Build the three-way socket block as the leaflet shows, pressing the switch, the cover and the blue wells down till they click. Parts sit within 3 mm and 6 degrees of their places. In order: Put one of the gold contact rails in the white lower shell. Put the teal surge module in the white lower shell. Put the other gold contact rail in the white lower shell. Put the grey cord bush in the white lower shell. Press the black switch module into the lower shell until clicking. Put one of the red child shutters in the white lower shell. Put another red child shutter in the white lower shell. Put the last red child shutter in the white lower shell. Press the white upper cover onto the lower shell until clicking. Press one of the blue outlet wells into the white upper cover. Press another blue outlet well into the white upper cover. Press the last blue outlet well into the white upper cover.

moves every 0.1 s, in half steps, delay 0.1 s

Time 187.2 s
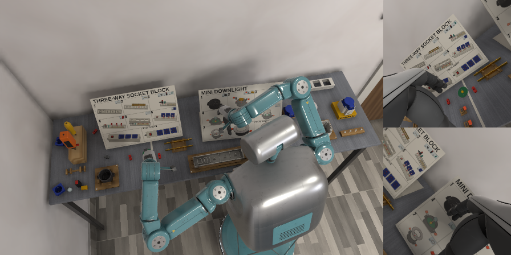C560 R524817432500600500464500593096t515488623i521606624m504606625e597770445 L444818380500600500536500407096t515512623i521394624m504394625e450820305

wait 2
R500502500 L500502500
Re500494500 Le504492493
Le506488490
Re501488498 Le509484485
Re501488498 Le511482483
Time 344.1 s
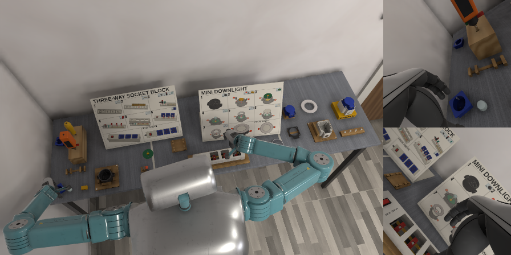C560 R532833412500600501465499594067t515506624i521588625m504588625e606781361 L321858366500600500565500424063t515492624i521414625m504414625e349760295

R566426497498482499500
R553440499500486500500
R530466499500492500500
hold
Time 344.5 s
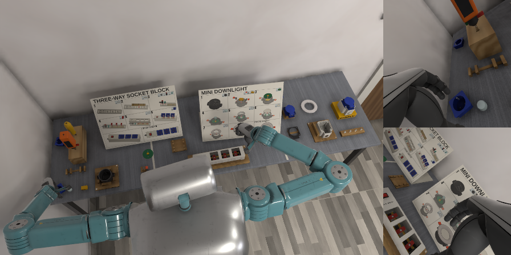C560 R544820411500600500455499589067t515506624i521588625m504588625e615770346 L321858366500600500565500424063t515492624i521414625m504414625e349760295

R500500500
hold
L499502502
L489516515500502500500
L478534529
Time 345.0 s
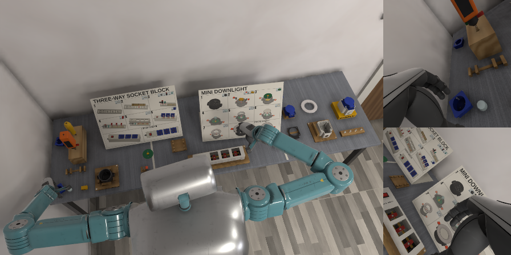C560 R546818411500600500454500589067t515506624i521588625m504588625e615769345 L321858366500600500565500424063t515492624i521414625m504414625e349761295

L478544529500504500500
L482546522
L491540514
L496532505
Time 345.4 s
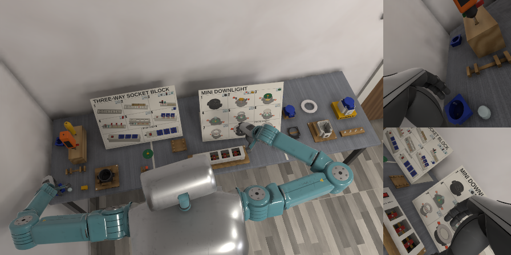C560 R546818411500600500454500589067t515506624i521588625m504588625e615769345 L317866372500600500564500423063t515492624i521414625m504414625e348770301

L499518502
hold
L500500500
hold
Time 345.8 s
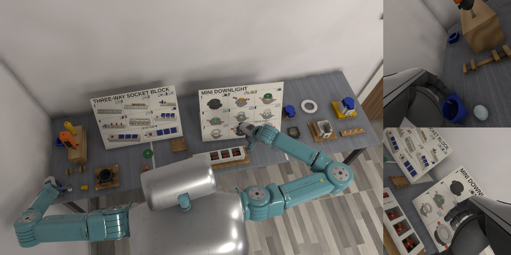C560 R546818411500600500454500589067t515506624i521588625m504588625e615769345 L317871373500600500564500423063t515492624i521414625m504414625e348773303

Lt500497500i500503500m500503500
Lt500495500i500505500m500505500
Lt500495500i500505500m500505500
Lt500495500i500505500m500505500
Lt500496500i500505500m500505500
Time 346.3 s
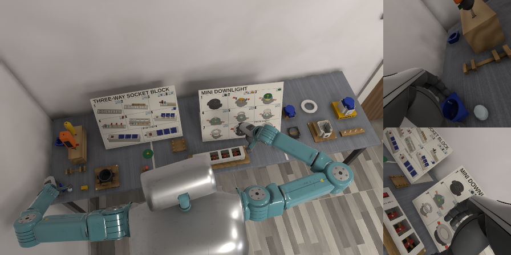C560 R546818411500600500454500589067t515506624i521588625m504588625e615769345 L317871372500600500564500423054t515488624i521419625m504419625e348773303

Lt500496500i500505500m500505500
Lt500496500i500505500m500505500
Lt500496500i500505500m500505500
Lt500501500i500501500m499500500
